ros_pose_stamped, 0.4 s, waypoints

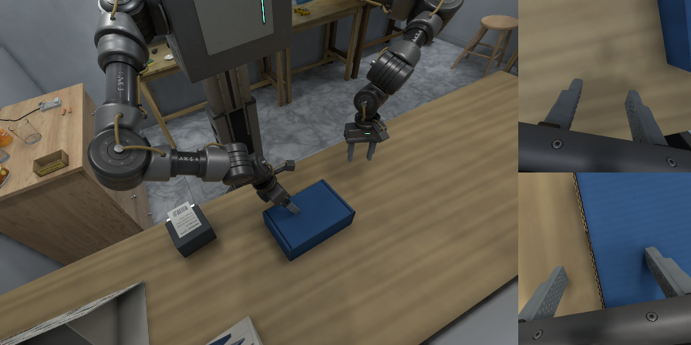R 445 -62 87, 12 42 -90, 99 -1 13, 91. L 459 216 133, 12 -7 -99, -50 -86 0, 51. Base. Camera 834 -292 762, -61 24 -76, 48 87 -11
right_pose: {position: {x: 0.4450, y: -0.0622, z: 0.0874}, orientation: {x: -0.681, y: -0.697, z: -0.197, w: 0.107}}
right_gripper: {position: 0.0905}
left_pose: {position: {x: 0.4592, y: 0.2163, z: 0.1327}, orientation: {x: 0.963, y: -0.260, z: 0.066, w: 0.017}}
left_gripper: {position: 0.0505}
base: {forward: 0.0000, left: 0.0000, turn_left: 0.000}

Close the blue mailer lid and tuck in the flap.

right_pose: {position: {x: 0.4445, y: -0.0623, z: 0.0830}, orientation: {x: -0.680, y: -0.697, z: -0.203, w: 0.103}}
right_gripper: {position: 0.0904}
left_pose: {position: {x: 0.4593, y: 0.2160, z: 0.1325}, orientation: {x: 0.963, y: -0.260, z: 0.066, w: 0.017}}
base: {forward: 0.0000, left: 0.0000, turn_left: 0.001}
